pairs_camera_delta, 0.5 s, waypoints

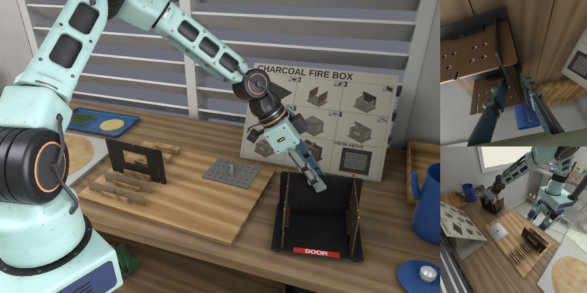R 233 76 930, 59 75 29, 22 -50 84, 30. Base. Camera 1482, -4 -86 -51

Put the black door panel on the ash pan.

position x=-26 y=-51 z=-20 rotation rx=+0.5 ry=-0.4 rz=-0.4 | base forward=+0 left=-1 turn_left=+0.0
